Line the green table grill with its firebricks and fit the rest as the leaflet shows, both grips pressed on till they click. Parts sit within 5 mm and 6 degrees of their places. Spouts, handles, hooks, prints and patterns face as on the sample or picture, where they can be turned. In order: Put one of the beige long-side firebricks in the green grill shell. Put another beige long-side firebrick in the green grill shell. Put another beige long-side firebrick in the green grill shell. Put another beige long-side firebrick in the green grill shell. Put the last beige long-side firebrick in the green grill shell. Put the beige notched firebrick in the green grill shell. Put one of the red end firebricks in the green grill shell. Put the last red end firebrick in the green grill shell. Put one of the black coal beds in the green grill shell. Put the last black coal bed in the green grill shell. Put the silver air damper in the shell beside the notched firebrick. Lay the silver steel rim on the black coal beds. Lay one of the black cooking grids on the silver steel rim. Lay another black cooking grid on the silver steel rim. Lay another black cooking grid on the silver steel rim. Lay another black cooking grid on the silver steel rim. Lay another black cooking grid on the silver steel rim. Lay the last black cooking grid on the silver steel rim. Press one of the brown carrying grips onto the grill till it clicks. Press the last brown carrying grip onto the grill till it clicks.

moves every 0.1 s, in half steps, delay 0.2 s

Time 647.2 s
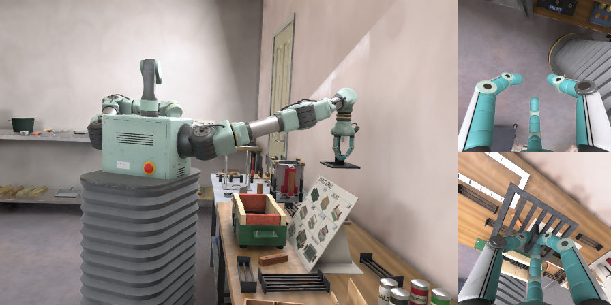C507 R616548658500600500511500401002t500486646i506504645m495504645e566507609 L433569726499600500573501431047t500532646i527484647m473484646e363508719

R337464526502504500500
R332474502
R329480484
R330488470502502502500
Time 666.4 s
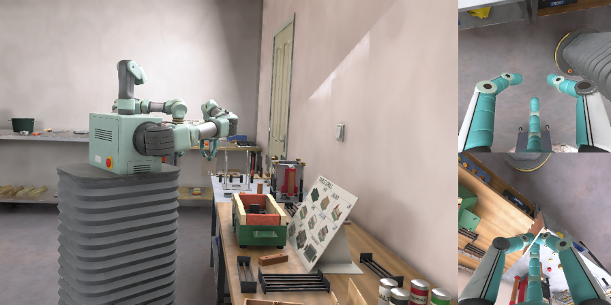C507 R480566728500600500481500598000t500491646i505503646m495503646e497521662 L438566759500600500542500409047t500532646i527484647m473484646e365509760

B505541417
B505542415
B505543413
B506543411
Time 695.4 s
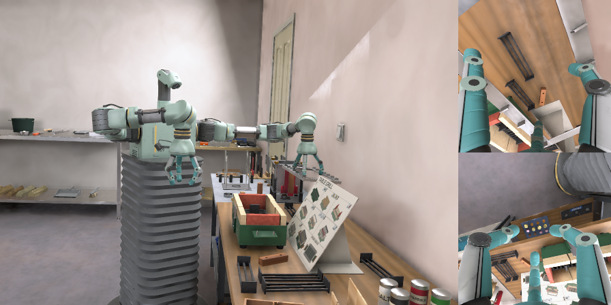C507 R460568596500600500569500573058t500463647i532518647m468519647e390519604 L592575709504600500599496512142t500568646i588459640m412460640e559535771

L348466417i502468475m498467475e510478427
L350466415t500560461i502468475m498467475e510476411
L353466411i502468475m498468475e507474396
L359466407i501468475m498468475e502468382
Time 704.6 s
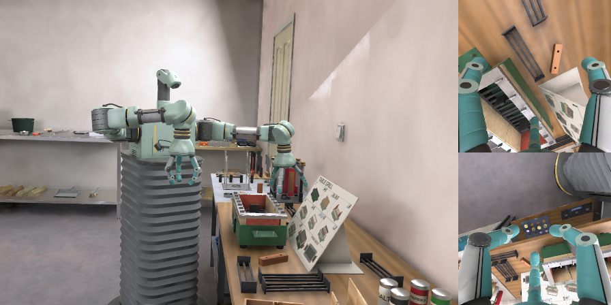C507 R460568596500600500569500573058t500463647i532518647m468519647e390518604 L567586670511599502599489512142t500587643i576456643m425457644e561534738

L519588521
L504558508
hold
hold
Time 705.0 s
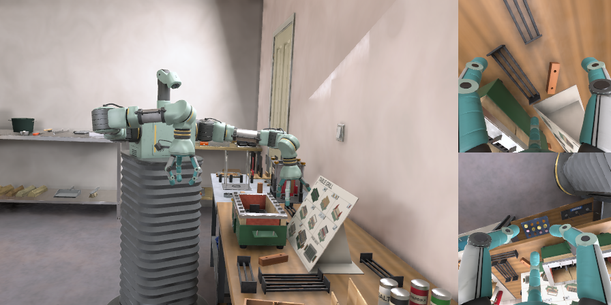C507 R460568596500600500569500573058t500463647i532518647m468519647e390518604 L574601677513599502598487512142t500587643i576456643m425457644e561541746

hold
hold
L498514500500498498500
L500534498
L500552496
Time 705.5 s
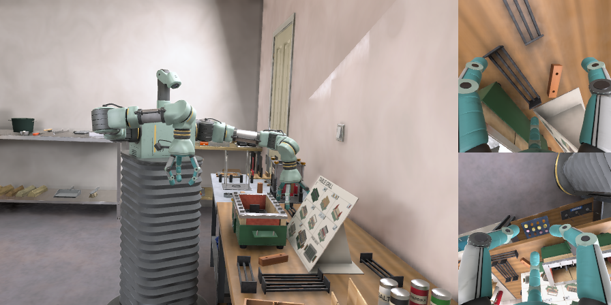C507 R460568596500600500569500573058t500463647i532518647m468519647e390518604 L574604677514599502598486513142t500587643i576456643m425457644e561543747

L500562496
L498562498
L496558500
L496550500
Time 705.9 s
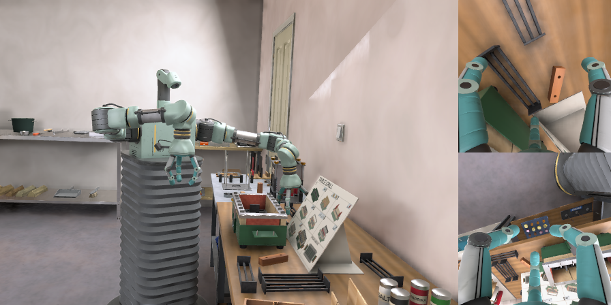C507 R460568596500600500569500573058t500463647i532518647m468519647e390518604 L575610676514599502598486513142t500587643i576456643m425457644e560546746

L496538500
L498524500
Lt500504498i503498498m497498498
Lt500512492i510494492m489494491
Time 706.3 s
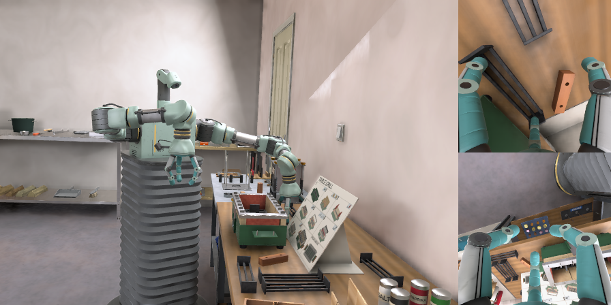C507 R460568596500600500569500573058t500463647i532518647m468519647e390518604 L575619676514599502598486513142t500587643i576456643m425457644e560550745

Lt500512492i510494492m489494491
Lt500508494
Li507497495m493496495
Li508497494m492497494
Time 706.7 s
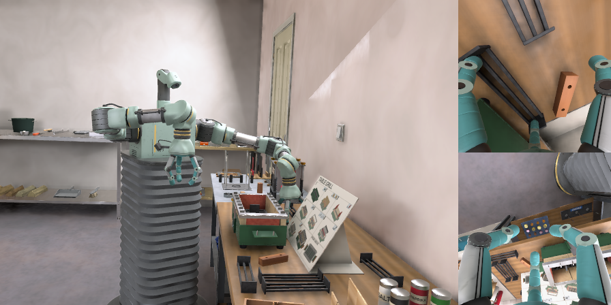C507 R460568596500600500569500573058t500463647i532518647m468519647e390518604 L575621676514599502598486513142t500597637i580453639m420453639e560551745

Li510497494m491497494
Li511497493m489497493
Li512497492m488497492
Li513497491m487497491
L498494502i514497491m486497491
L500494502i515497490m485496490
L502494502i516497489m484496489
Li517497488m482496488
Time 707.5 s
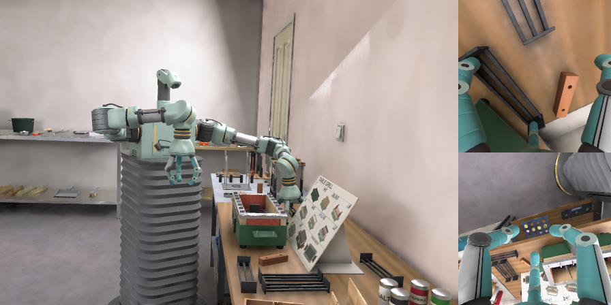C507 R460568596500600500569500573058t500463647i532518647m468519647e390518604 L575621676515599502598485513142t500600635i581451638m420451638e559551745

Li518496488m481496488
L498484500i519496487m480496487
L496472500i520496486m480496486
L496460500i521496485m479496485
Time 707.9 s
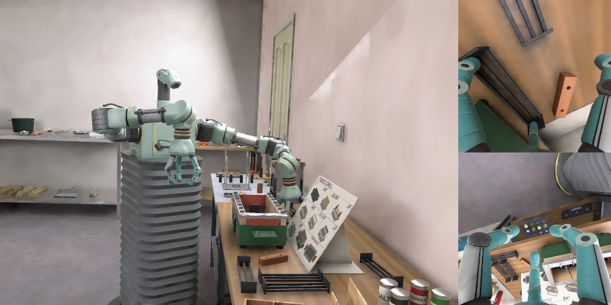C507 R460568596500600500569500573058t500463647i532518647m468519647e390518604 L575621676515599502598485513142t500600635i580451638m419451638e560551745

L496456502i522495484m478495484
L498466502i523495483m477495483
Li524495482m476495482
Li525495481m475495481
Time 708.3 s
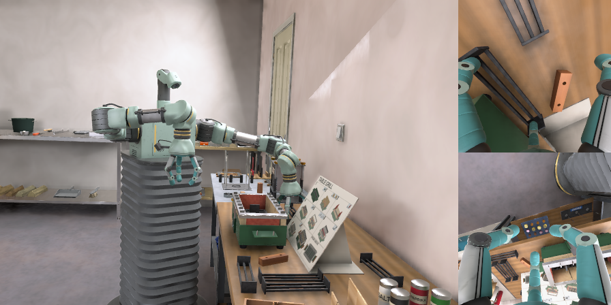C507 R460568596500600500569500573058t500463647i532518647m468519647e390518604 L575616676515599502598485513142t500600635i580451638m419450638e560549745

Li526494480m474495480
L496494500i527494478m473495477
Li528494474m472494474
Li530494471m470494471
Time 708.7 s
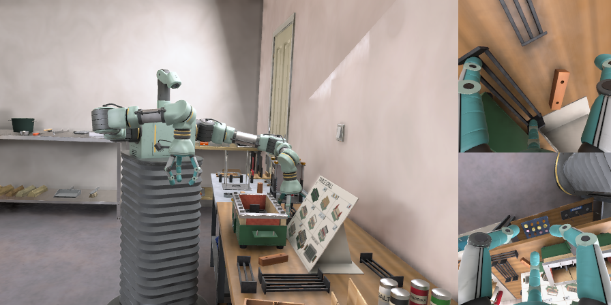C507 R460569596500600500569500573058t500463647i532518647m468519647e390518604 L576615676515599502598485513142t500600635i580451642m420451642e560548745

L496482500i531493468m469493468
L496458500i530495469m471495470
L496422502i528497472m473497472
L498382502i525499474m475499474
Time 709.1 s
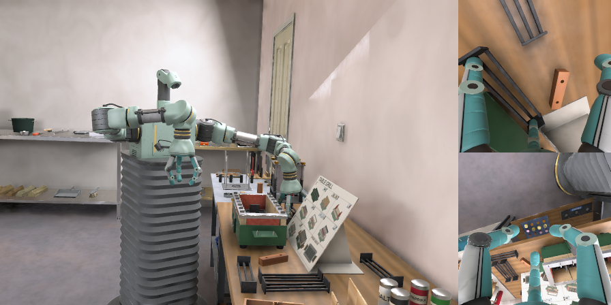C507 R460569596500600500569500573058t500463647i532518647m468519647e390518604 L575614676515599502598485513142t500600635i580451642m420451642e560548745

L496352502i523500475m477501475
L496332500i522501475m477501475
L486334497500510502500i521500476m477499475
L469348489500528502500i522499475m476497474
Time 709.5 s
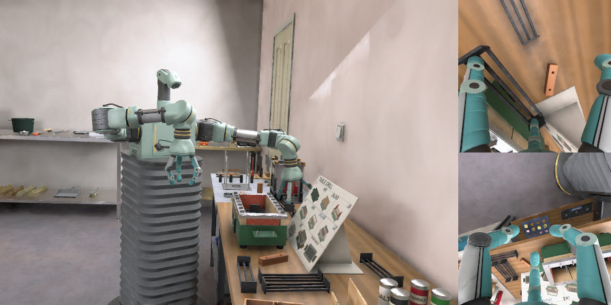C507 R460568596500600500569500573058t500463647i532518647m468519647e390518604 L575598676515599502598485513142t500600635i580453643m420454643e561541746

L449384480500548502500i522498475m477496474
L433430471500566500500i522497474m477496473
L424468468500578500500i522497474m477495473
L418494464502584500500i522497474m477495473
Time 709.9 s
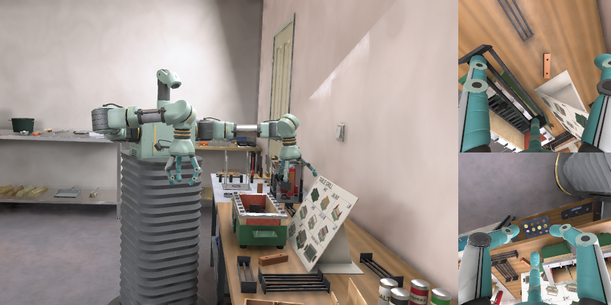C507 R460568596500600500569500573058t500463647i532518647m468519647e390518604 L571576674514599499599486498142t500600635i579456644m420455643e561529745

L418502464502584500500i522497475m477495474
L416506464500586502500i522496475m477495474
L416506464500586502500i522496475m477495474
L416508464500586502500i522496475m477495474
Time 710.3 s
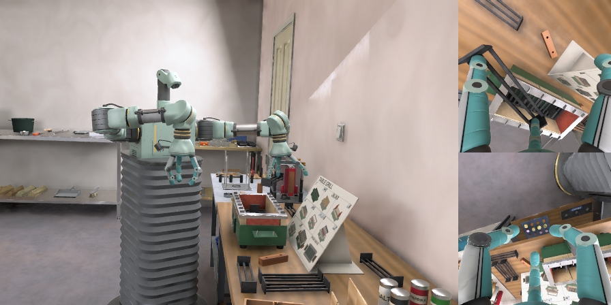C507 R460569596500600500569500573058t500463647i532518647m468519647e390518604 L559575668513599494589485456142t500600635i579456644m420455643e561527742

L416506464500586502500i522496475m477495474
L416506464500586502500i522496475m478494474
L418506464500584502500i521496475m478494474
L418506464500582502500i521496475m478494474
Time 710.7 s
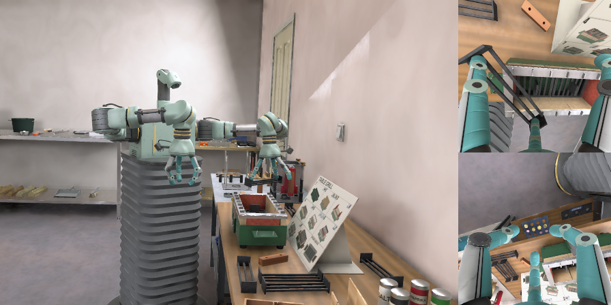C507 R460568596500600500569500573058t500463647i532518647m468519647e390518604 L547577663509599489559486421142t500600635i579456644m420455643e560528737

L428506468500572500500i521496475m478495474
L441504475500560500500i521496475m478495474
L457502484500542500500i521495475m478495474
Li521495475m478495474
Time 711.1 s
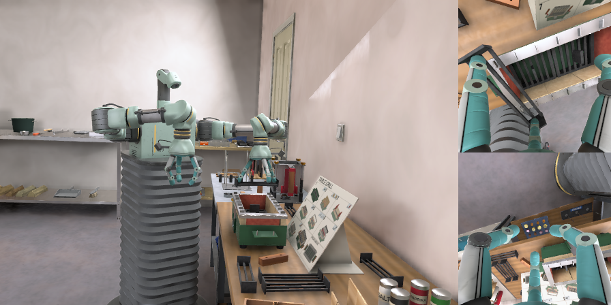C507 R460569596500600500569500573058t500463647i532518647m468519647e390518604 L535578657503599486521486403142t500600635i579456644m420454643e559528731

Li521495475m478495474
Li521496475m478495474
Li521496475m478495474
Li521496475m478495474
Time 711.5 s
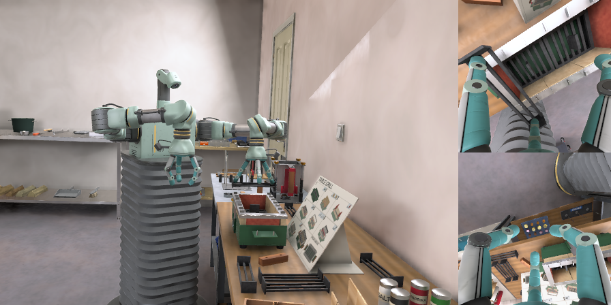C507 R460569596500600500569500573058t500463647i532518647m468519647e390518604 L531579655501599486507486401142t500600635i579455644m420454643e558528728

L498494500502500500500i521496475m478495474
Li521496475m478495474
Li521496475m478495474
Li521496475m478495474
Li521496475m478495474
Li521496475m478495474
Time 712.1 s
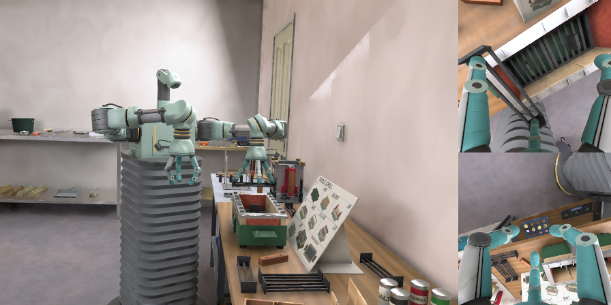C507 R460569596500600500569500573058t500463647i532518647m468519647e390518604 L531579655501599486507486401142t500600635i579455644m420454643e558528727

Li521496475m478495474
Li521496475m478495474
Li521496475m478495474
Li521496475m478495474
Li521496475m478495474
Li521496475m478495474
L496502502i521496475m478495474
L494510504502500496500i521496475m478495474
L494522506i521496475m478494474
L496532506i521496475m478494474
L496538504i521496475m478495474
L498536502i521496475m478495474
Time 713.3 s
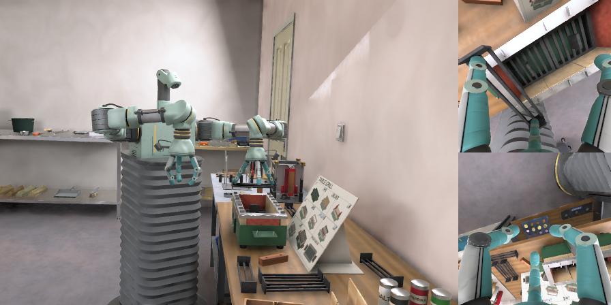C507 R460569596500600500569500573058t500463647i532518647m468519647e390518604 L531580655502599486507486401142t500600635i579455644m420454643e558529727

L498534502i521496475m478495474
L498530502i521496475m478495474
L498522504i521496475m478495474
L498514506i521496475m478495474
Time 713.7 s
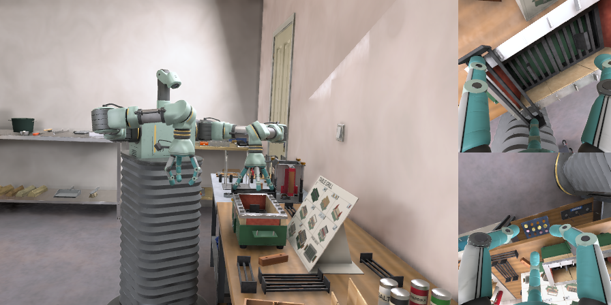C507 R460569596500600500569500573058t500463647i532518647m468519647e390518604 L531587656503599487507486401142t500600635i579454644m420453643e559532727

L500504506i521496475m478495474
L498498506i521496475m478496474
Li521496475m478496475
Li521496475m478496474
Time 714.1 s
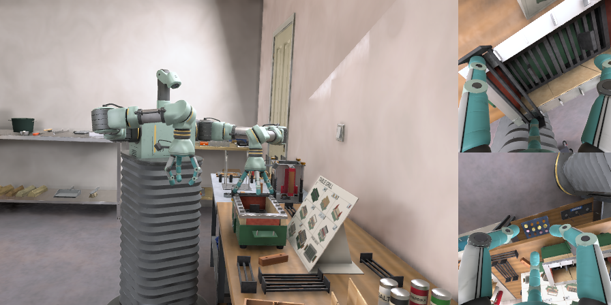C507 R460569596500600500569500573058t500463647i532518647m468519647e390518604 L531590656502599487507486401142t500600635i579454644m420453643e559534728

Li521496475m478496474
Li521496475m478496474
Li521496475m478496474
L498496502t500493506i504502495m497503496
L498494502t500494505i498503499m503503500
Lt500495503i491505503m511506504
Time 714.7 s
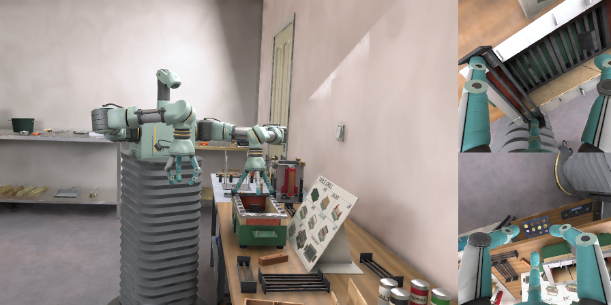C507 R460569596500600500569500573058t500463647i532518647m468519647e390518604 L531590656502599487507487401142t500600635i579454644m419454643e559534728

L498492500t500492505i497500501m505500502
L498490500
L498488500t500495503
L498486502
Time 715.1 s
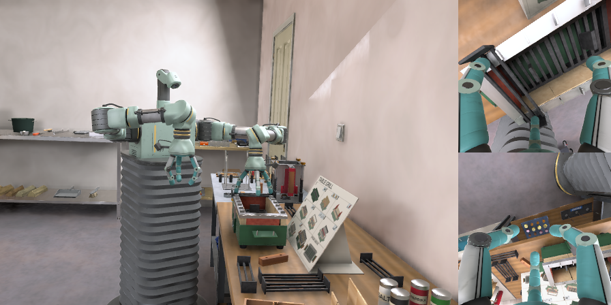C507 R460568596500600500569500573058t500463647i532518647m468519647e390518604 L531590656502599487507487401142t500590642i574458645m426457644e559534728

L498488502
L498488502
hold
hold
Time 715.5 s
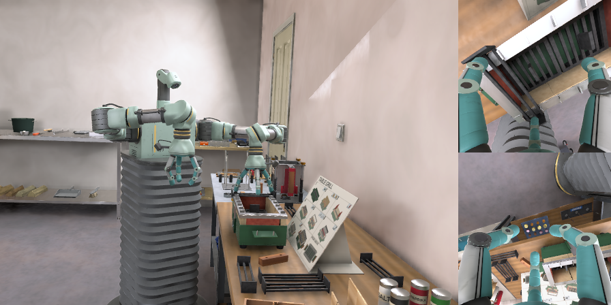C507 R460569596500600500569500573058t500463647i532518647m468519647e390518604 L531588656503599487507487401142t500587643i575457644m424456644e559533728

hold
L496474502
L500452506498504500500
L515434527496520502500
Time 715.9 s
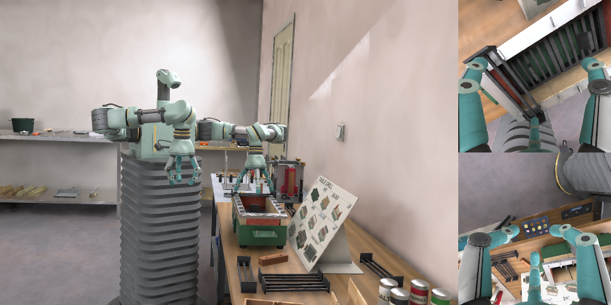C507 R460569596500600500569500573058t500463647i532518647m468519647e390518604 L531588656503599487507487401142t500587643i575457644m424456644e559532728

L533436552492538506500
L552464580489558511500
L565498597485570515500
L573526607485578515500
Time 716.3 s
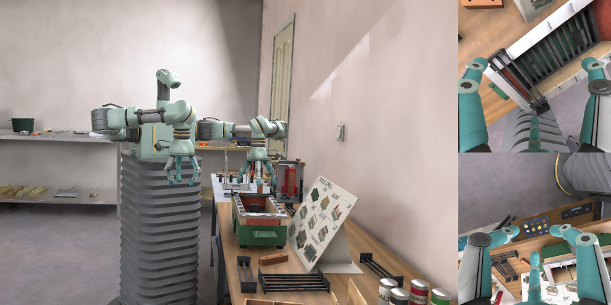C507 R460569596500600500569500573058t500463647i532518647m468519647e390518604 L534579661499599485496485401142t500587643i575457644m424456644e560529733

L576540610483580515500
L576542610483582515500
L576544610483582515500
L573544609483584515500
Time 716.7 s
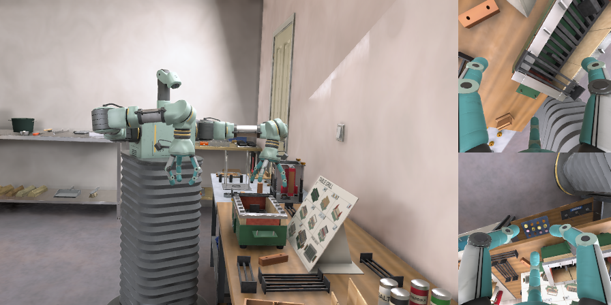C507 R460568596500600500569500573058t500463647i532518647m468519647e390518604 L545582676484597480459475412142t500587643i575457644m424456644e561531755

L573544609483584515500
L573544609483584515500
L575544608483584515500
L573542607483582515500
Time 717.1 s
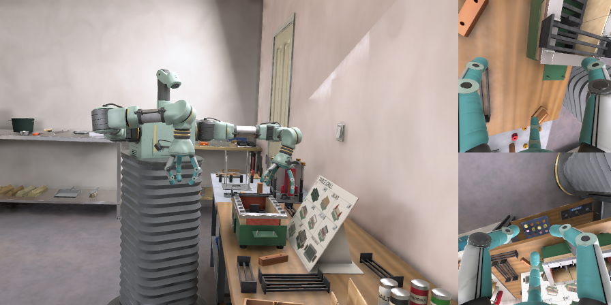C507 R460568596500600500569500573058t500463647i532518647m468519647e390518604 L556590693467593482429463440142t500587643i575457644m424456644e559534771

L569540601485578515500
L556532583487566513500
L541524564488552509500
L524514541492534504500
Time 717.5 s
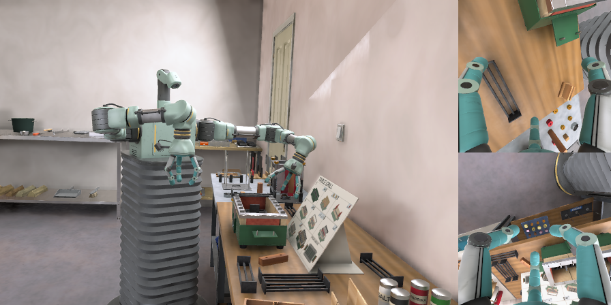C507 R460568596500600500569500573058t500463647i532518647m468519647e390518604 L568597710454588491415453478142t500587643i575457644m424456644e558536775

hold
hold
hold
hold
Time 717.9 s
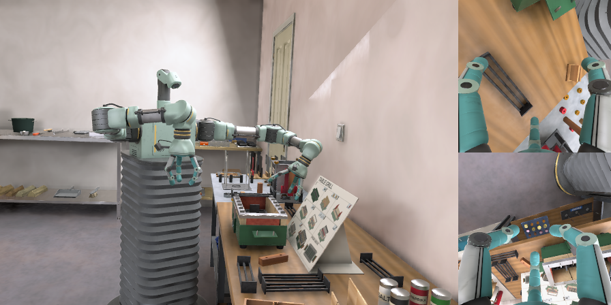C507 R460569596500600500569500573058t500463647i532518647m468519647e390518604 L572599716450586497414450496142t500587643i575457644m424456644e558536774

hold
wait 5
L496516498502500500500
L496534498
L496554498
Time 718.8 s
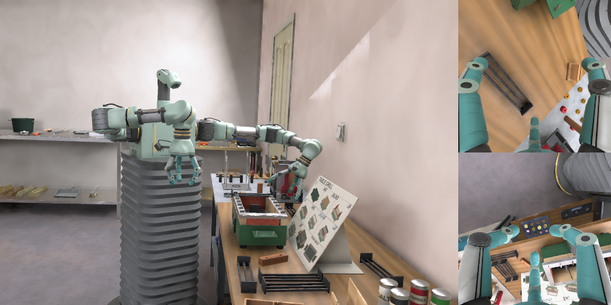C507 R460568596500600500569500573058t500463647i532518647m468519647e390518604 L572599716450587497414450496142t500587643i575457644m424456644e558536774

L498562500
L498562500
L498556502
L498548500
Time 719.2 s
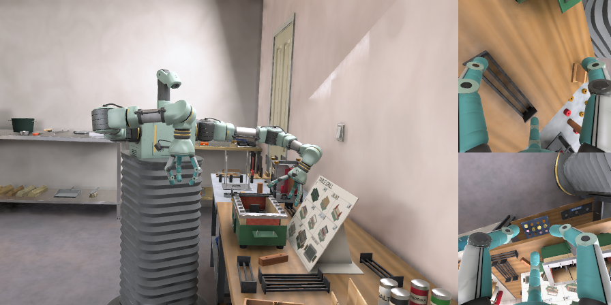C507 R460569596500600500569500573058t500463647i532518647m468519647e390518604 L572608716450586498414450496142t500587643i575457644m424456644e559538772

L498538500
L496524500
Lt500504497i504497497m496498497
Lt500513491i511493491m489494491
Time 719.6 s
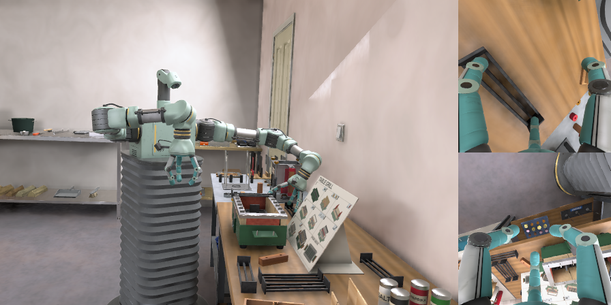C507 R460568596500600500569500573058t500463647i532518647m468519647e390518604 L572615716450586498414450496142t500587643i575457644m424456644e559541770

hold
hold
Li508497495m493497495
Li509498494m492497494
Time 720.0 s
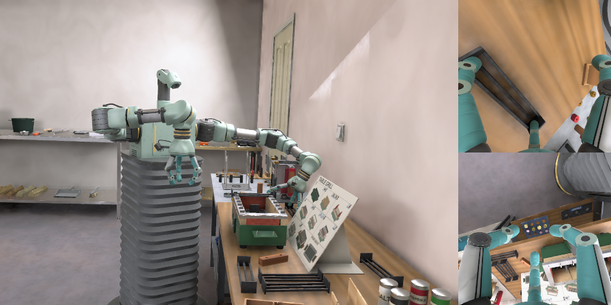C507 R460568596500600500569500573058t500463647i532518647m468519647e390518604 L572617716450586498414450496142t500599635i580452639m419452639e559542769

Li510498493m491497494
Li511498493m489497493
Li512497492m488497492
Li513497492m487497492
L496496500i514497491m486497491
L494496500i515497490m485497490
Li516497489m484496489
Li518497488m483496488
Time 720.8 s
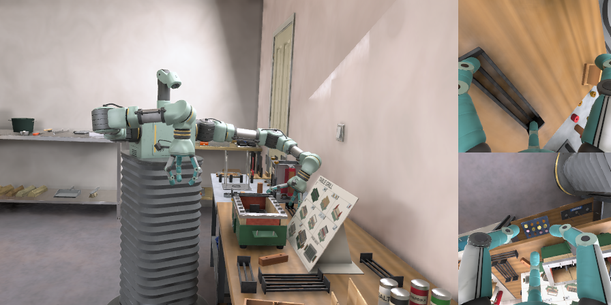C507 R460568596500600500569500573058t500463647i532518647m468519647e390518604 L572617716450586498414450496142t500600634i581451638m419451638e559542769

L494494500i519496488m482496488
L496484502i520496487m481496487
L496472502i521496486m479496486
L498460500i521496484m478496485
L496458500i522496483m477496484
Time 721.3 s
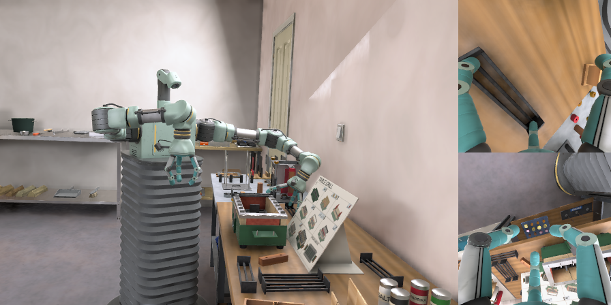C507 R460568596500600500569500573058t500463647i532518647m468519647e390518604 L572617716450586498414450496142t500600634i581450638m420450638e559542770

L496466500i523496482m476496483
Li525495481m476496482
Li526495480m475496481
Li527495479m474496480
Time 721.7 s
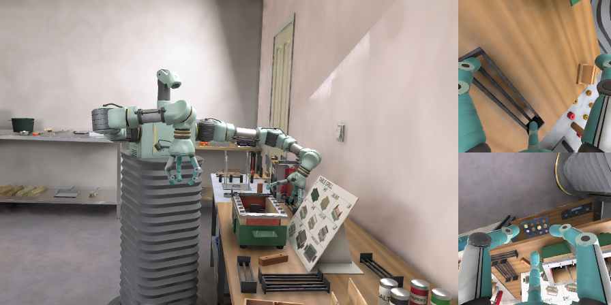C507 R460568596500600500569500573058t500463647i532518647m468519647e390518604 L572612716450586498414450496142t500600634i580451638m419450638e559540771

Li527495478m473496478
Li528495474m471495474
Li529494471m470494471
L495486488500494498500i531493468m468494468
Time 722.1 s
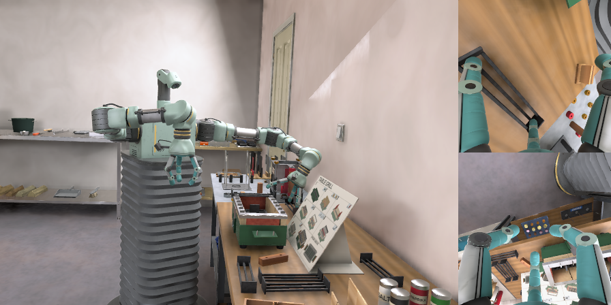C507 R460569596500600500569500573058t500463647i532518647m468519647e390518604 L571610716450586498414450496142t500600634i580451642m421451642e559540771

L493472470500488500500i529495469m469495468
L489450440500476500500i527497471m471497471
L484428413500466500500i525499473m473499473e508482468
L481412391502456498500i523500475m476501474
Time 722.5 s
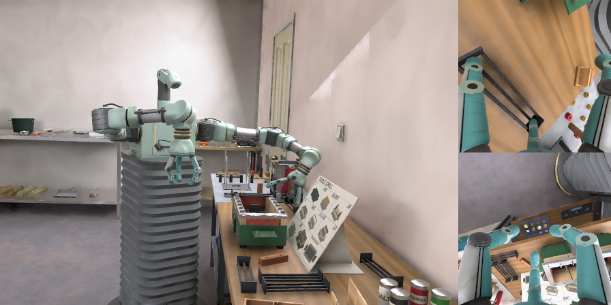C507 R460568596500600500569500573058t500463647i532518647m468519647e390518604 L571609714450586496414450493142t500600634i580451642m421451642e559540771

L476400377500450498500i523501475m477501475
L472396371500446498500i523500474m478501475
L467394367500444500500i524499474m478500475
L463396368500442500500i524498473m478499474
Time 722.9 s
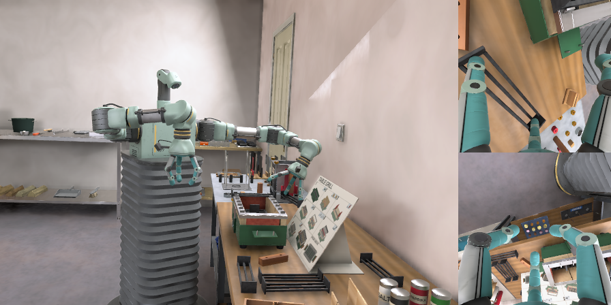C507 R460569596500600500569500573058t500463647i532518647m468519647e390518604 L569596697452587485418450473142t500600634i579454643m420455643e560537767

L459398368500438500500i524497473m478497474
L453398368500434500500i523497473m478497474
L445400369500430500500i523496473m478497474
L434408375500424500500i523496473m478497474
